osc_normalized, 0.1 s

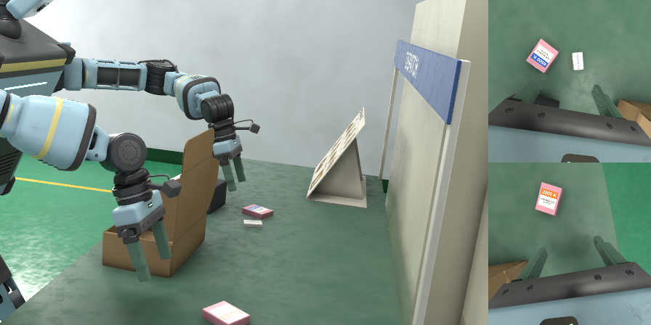R 614 -299 107, 34 2 -94, 0 -100 -2, 90. L 621 284 111, 34 1 -94, -1 -100 -1, 90. Base. Camera 961 -1236 552, -20 95 -24, 97 23 9

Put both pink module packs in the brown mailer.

[0.000, 0.000, 0.000, 0.000, 0.000, 0.000, -0.64, 0.000, 0.000, 0.000, 0.000, 0.000, 0.000, -0.64, 0.010, 0.001, 0.002]
